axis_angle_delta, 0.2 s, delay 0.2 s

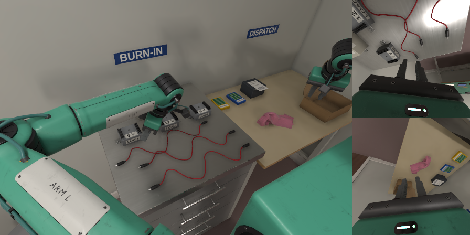R 395 -486 217, 20 -32 -92, 84 54 0, 24. L 561 161 144, 22 32 -92, -83 55 -1, 24. Base. Camera 89 299 648, 66 -36 -66, -47 -88 2

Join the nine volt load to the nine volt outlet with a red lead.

right position: 1.1 2.9 -1.9; rotation: -0.29 -0.19 -0.94 6.1
left position: -0.7 0.4 -1.2; rotation: 0.30 -0.16 0.94 5.5
base: 0.0 0.0 0.0
